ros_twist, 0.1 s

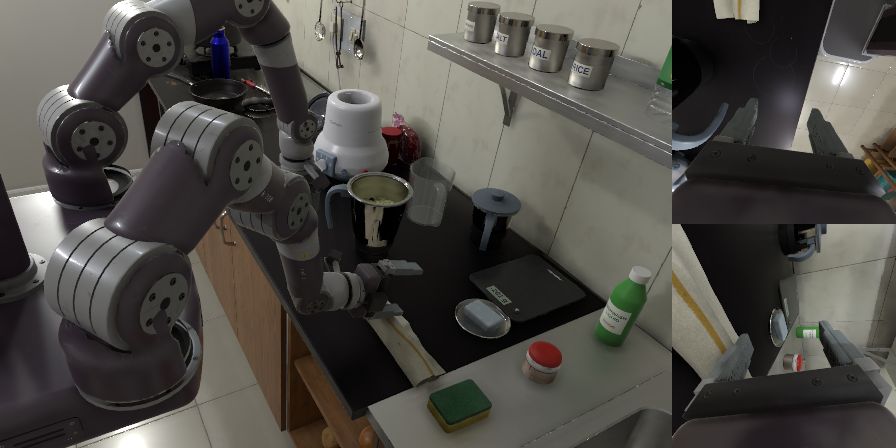R 572 12 94, 95 -1 -31, 31 0 95, 93. L 439 259 147, 0 0 -100, -100 1 0, 70. Base. Camera 56 -612 789, 40 72 -57, 89 -45 6

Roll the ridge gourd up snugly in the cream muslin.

right_twist: {linear: {x: 0.129, y: 0.004, z: -0.019}, angular: {x: 0.00, y: 0.00, z: 0.00}}
right_gripper: {position: 0.094}
left_twist: {linear: {x: -0.003, y: -0.011, z: 0.010}, angular: {x: 0.00, y: 0.00, z: 0.00}}
left_gripper: {position: 0.070}
cmd_vel: {linear: {x: 0.000, y: 0.000}, angular: {z: 0.00}}
